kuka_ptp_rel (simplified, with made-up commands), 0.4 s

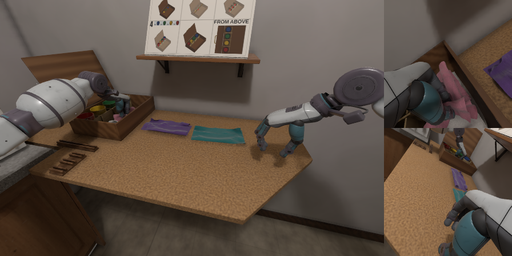R joints 110 60 -65 113 96 -69 -11, 681 -183 1007, 0 0 -100, 46 89 0, 40, tips 21 28 153, 30 88 155, 6 88 154. L joints 104 53 -58 68 69 -64 6, 938 512 935, 1 2 -100, -100 7 -1, 0, tips 20 -44 154, 29 -62 155, 6 -60 154. Torso joints 356. Base. Head 10 32. Camera 247 15 1328, 84 14 -52, 17 -99 0

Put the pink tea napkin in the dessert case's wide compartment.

L: PTP_REL {A1 -0.32, A2 -0.01, A3 0.02, A4 0.00, A5 -0.06, A6 0.29, A7 0.01}
